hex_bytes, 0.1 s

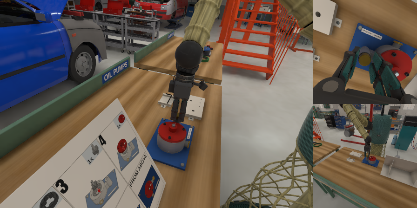R 117 382 526, 0 100 0, -23 0 -97, 34. Base. Camera 477, 4 55 84, 100 -8 0

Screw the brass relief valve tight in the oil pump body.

7FC7FA7FD7FA802568B2C800800800
